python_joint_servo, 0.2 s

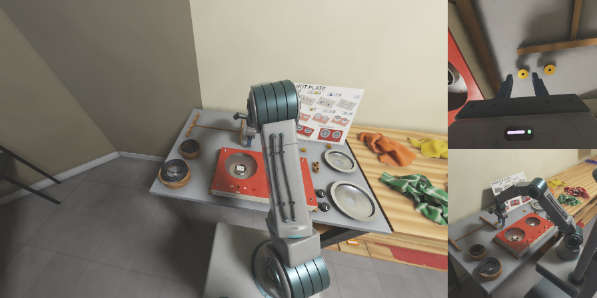R joints -27 39 -21 92 16 53 -85, 600 122 42, -1 0 -100, 100 -8 -1, 41. Torso joints 423. Base. Camera 1 164 633, 65 11 -75, 17 -99 0
arm.servo_j([-0.471, 0.673, -0.361, 1.601, 0.282, 0.931, -1.481])
arm.gripper.move(0.041)
torso.move(0.423)
base.move(0.000, 0.000, 0.000)

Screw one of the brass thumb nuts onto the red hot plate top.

arm.servo_j([-0.454, 0.681, -0.344, 1.616, 0.290, 0.897, -1.511])
